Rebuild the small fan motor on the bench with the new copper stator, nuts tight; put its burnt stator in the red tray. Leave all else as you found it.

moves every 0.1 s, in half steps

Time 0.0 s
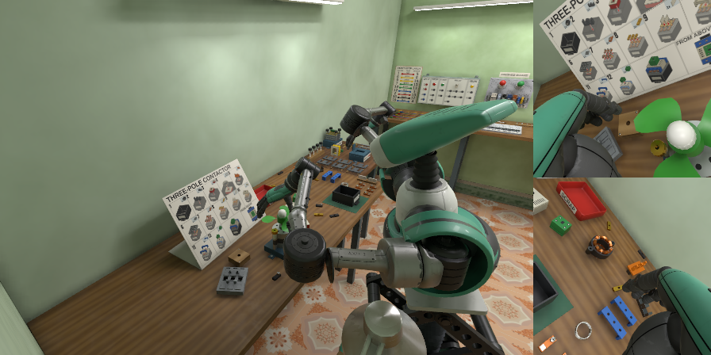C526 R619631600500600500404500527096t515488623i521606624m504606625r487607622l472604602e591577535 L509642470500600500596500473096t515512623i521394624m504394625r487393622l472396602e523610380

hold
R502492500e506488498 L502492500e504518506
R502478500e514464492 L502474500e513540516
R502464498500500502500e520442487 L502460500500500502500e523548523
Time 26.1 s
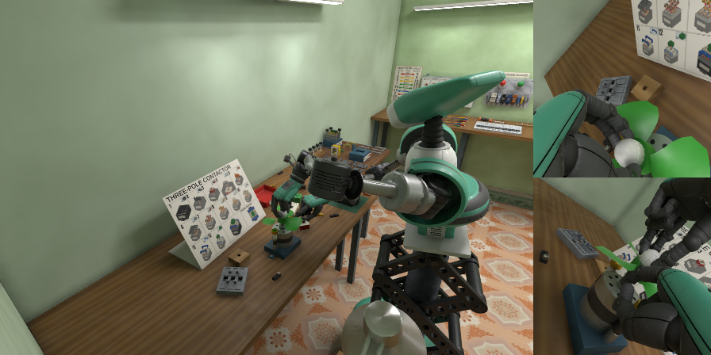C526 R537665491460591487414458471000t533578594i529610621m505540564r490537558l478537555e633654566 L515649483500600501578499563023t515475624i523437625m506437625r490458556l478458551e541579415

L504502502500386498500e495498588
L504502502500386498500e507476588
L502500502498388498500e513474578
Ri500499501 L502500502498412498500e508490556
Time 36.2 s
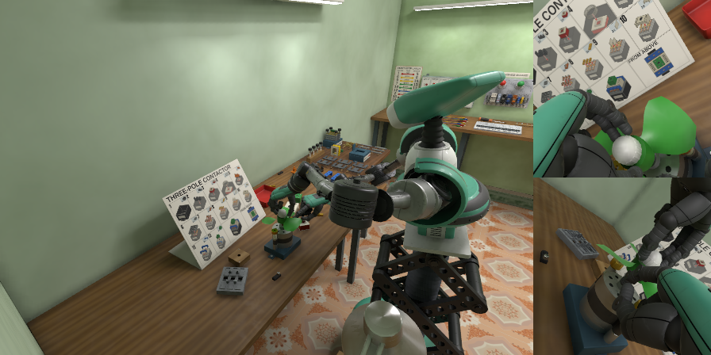C526 R537665491460591487414458470000t533578594i529610621m505540564r490537558l478537555e633654566 L515649484500600500587500451035t515479624i524428626m506429625r490459563l478461556e550582389

L498498500500592500500r500500502e521522457
L496498500500586500500l501500502
L496498500502582500500
L498500500502582500500l500500502e492538498
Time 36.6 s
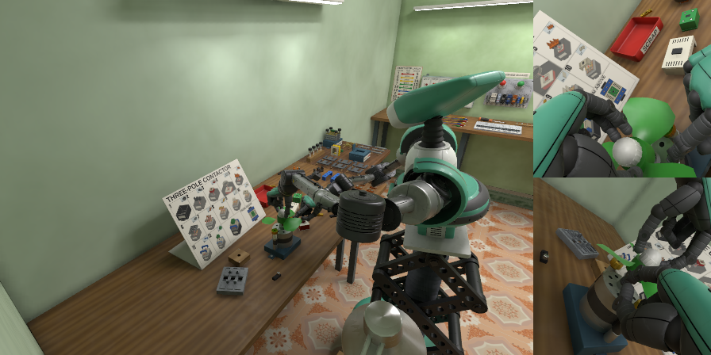C526 R537665491460591487414458470000t533578594i529610621m505540564r490537558l478537555e633654566 L515649484499600500534500406035t515479624i524428626m506429625r490460566l479461558e552586383

Re496504500 L498498500502582500500l500500502e482548511
L498500500500588498500
L498498500500598500500
L502500502500608502500
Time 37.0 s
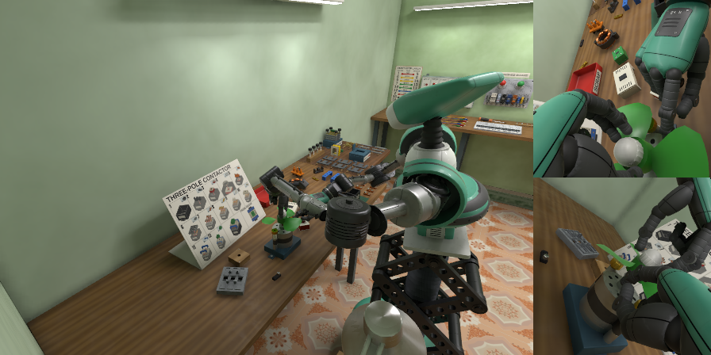C526 R537665491460591487414458470000t533578594i529610621m505540564r490537558l478537555e633655566 L515649483500600500479500402035t515479624i524428626m506429625r490460566l478461560e547593389

L502500502500614502500
L502500502500616500500e461508597
L500500500500614500500
L500500500498614502500e476496607
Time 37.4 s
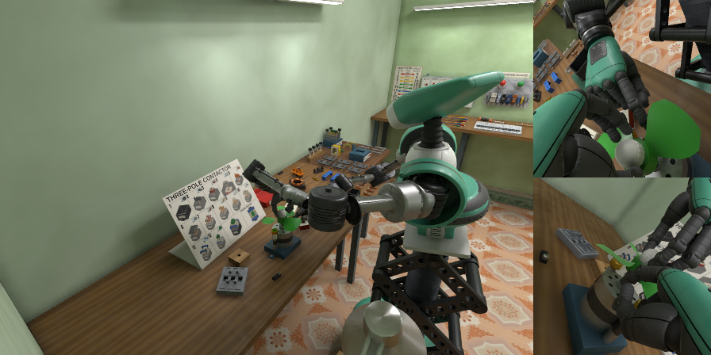C526 R537665491460591487414458470000t533578594i529610621m505540564r490537558l478537555e633654566 L515649484500600502410501456035t515479624i524428626m506429625r490460566l478461560e540596407

L500502500498614502500e484486609
L500500500498614502500
L500500500498614504500
L500500500496600504500e504482564
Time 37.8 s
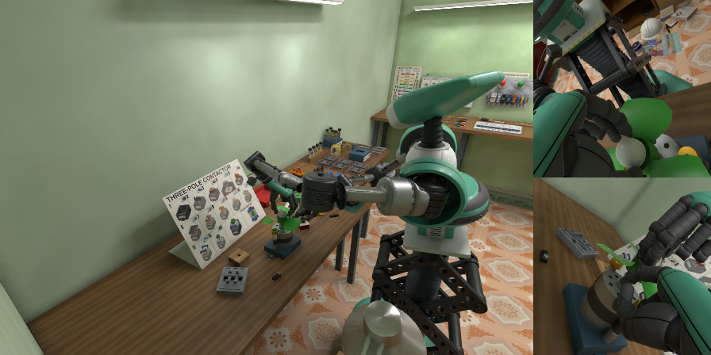C526 R537665491460591487414458470000t533578594i529610621m505540564r490537558l478537555e633654566 L515649484501600502406500535035t515479624i524428626m506429625r490460566l478461560e538595426

L500498498496560504500
hold
hold
hold
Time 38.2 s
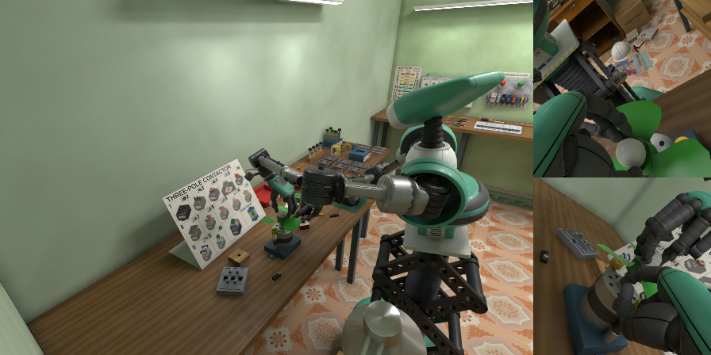C526 R537665491460591487414458470000t533578594i529610621m505540564r490537558l478537555e633654566 L515649484500600501413500550035t515479624i524428626m506429625r490460566l478461560e538592431

L498500500
Lt500498500i500502500
Lt500495500i500506500m500504500
Lt500495500
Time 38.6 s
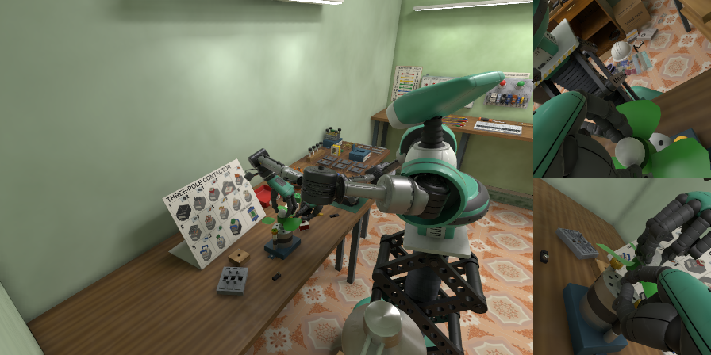C526 R537665491460591487414458470000t533578594i529610621m505540564r490537558l478537555e633654566 L515649484500600500413500550030t515476625i524432626m506430625r490460566l478461560e538592431

Lt500495500i500506500m500504500
L500498500t499500500i500501500m500504500
Lm500504500
L502498500500502500500m500504500
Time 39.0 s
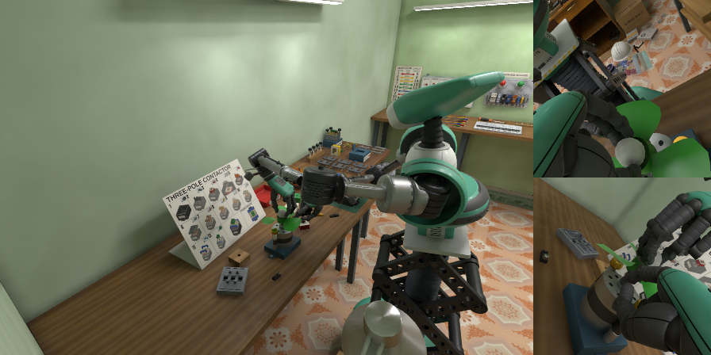C526 R537665491460591487414458470000t533578594i529610621m505540564r490537558l478537555e633654566 L515649484500600500413500550027t515476625i524433626m506435625r490460566l478461560e538592431

Lt500498499i500502499m501500500
Lt501491498i499505499m500502499l501500499
Lt501488498i499506499m500503499r500500497l501500497
hold
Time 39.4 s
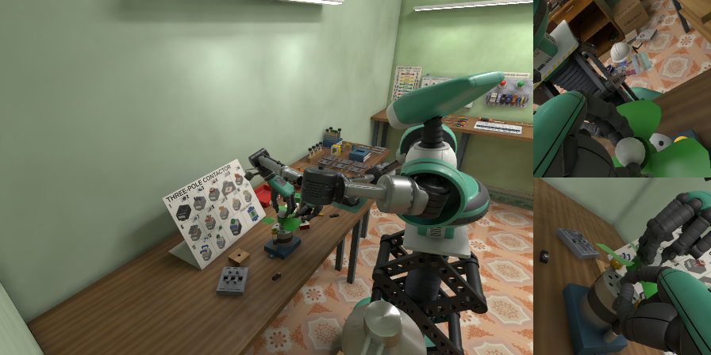C526 R537665491460591487414458470000t533578594i529610621m505540564r490537558l478537555e633654566 L515649484500600500414500551025t515474624i524434626m506435625r490460564l479461558e538592431

L500500500t501489497i499507498m500505498r500500497l501500497
L500500500500498500500t501488497i499508498r500500497l501500498
L500500500500468500500l501500498
L500500500500424500500r500500497l500500498e499506458
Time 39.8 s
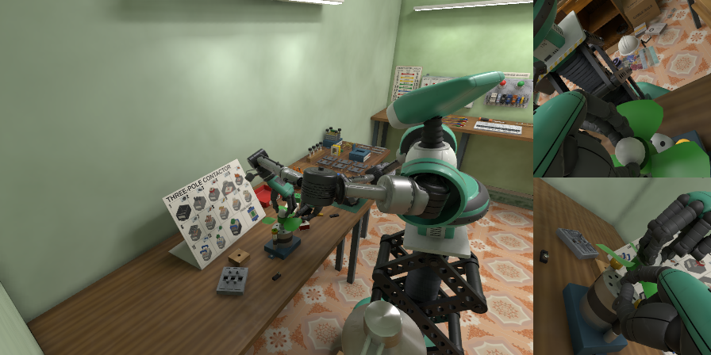C526 R537665491460591487414458470000t533578594i529610621m505540564r490537558l478537555e633654566 L515649484499600500407499537024t514474624i524435626m506436625r490460561l479461555e538593430

L500500498502396498500l500500498
L500500498502388498500t502486497i499508498m500506498r500499497l500500498e503502416
L500500498502386498500t503484496i499509498l500499498
L500498500502386498500t503483495i498510497m499507497r500499498e518496395
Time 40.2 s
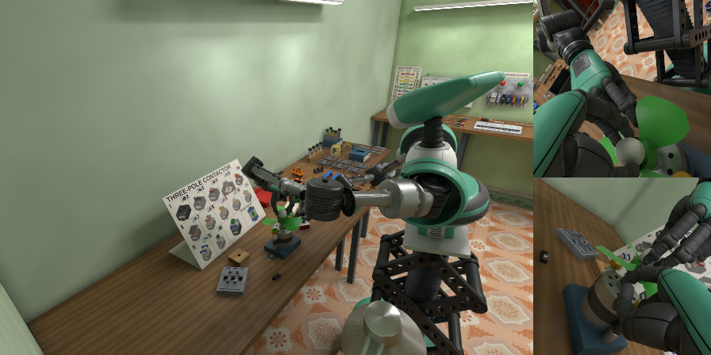C526 R537665491460591487414458470000t533578594i529610621m505540564r490537558l478537555e633654566 L515649484500600500409500459023t514473624i524435626m507436625r490459558l479460552e539593414

L500500500502386498500r500499498l500499499
L500500498500386500500l500499499
L502500498500386500500t504483496r499499499e543490400
L502500498502386500500
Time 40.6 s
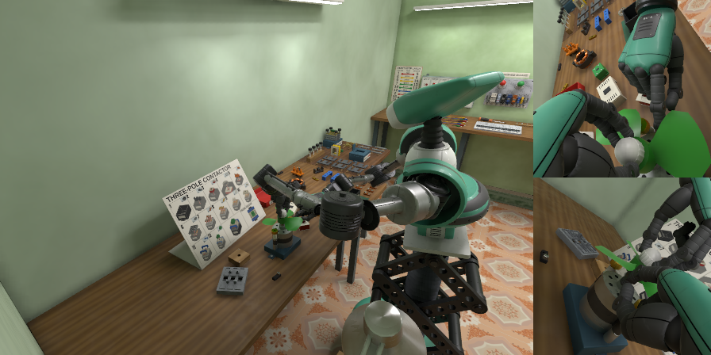C526 R537665491460591487414458470000t533578594i529609621m505540564r490537558l478537555e633654566 L515649484500600499466499406023t514473624i524435626m505436624r490458556l478459551e545592394

L502500500504394500500
Re500500498 L502500500502404500500e532482453
L502500500502412500500
L502500500500414500500
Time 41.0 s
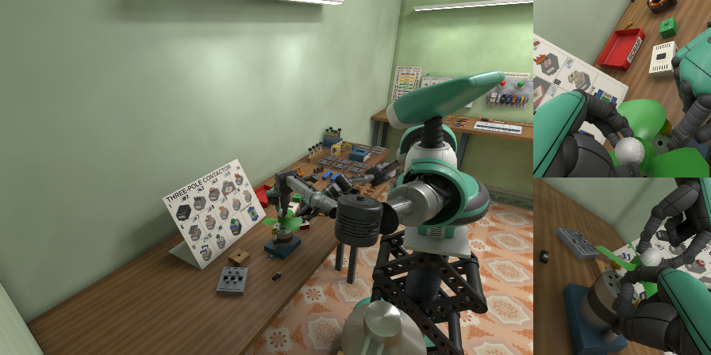C526 R537665491460591487414458470000t533578594i529609621m505540564r490537558l478537555e633654566 L515649484500600500533500406023t514473624i524435626m505436624r490458556l478459551e552589383

L502502500500416500500e504494496
Ri500499501 L502502500500412500500e492508506
L502502500500406500500
Ri500501500 L500502500500398502500
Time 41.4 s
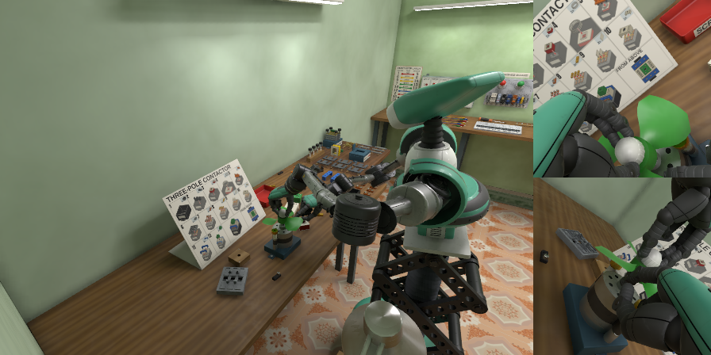C526 R537665491460591487414458470000t533578594i529609622m505540564r490537558l478537555e633654566 L515649483501600501583500445023t515473624i524434626m505436624r490458556l478459551e551589385

Ri500501500 L500502502498392502500
L500502502498388500500
L500502502498386500500e462476607
L502502502498386500500e470472613
